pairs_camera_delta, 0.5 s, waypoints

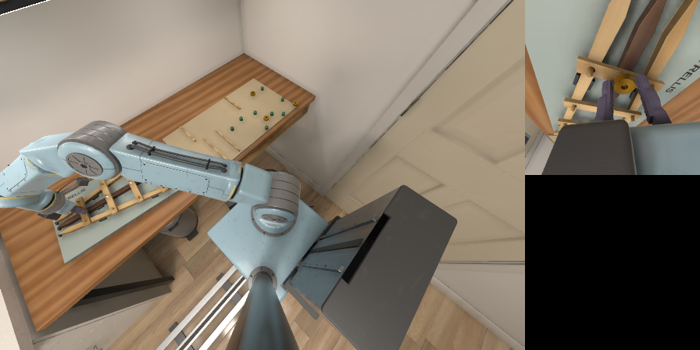R -639 127 617, 0 44 90, -94 -30 14, 31. Base. Camera 1546, 0 -44 -90

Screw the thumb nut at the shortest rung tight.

position x=-2 y=-11 z=+6 rotation rx=+0.1 ry=-21.6 rz=-44.6 | base forward=+0 left=+0 turn_left=+0.0
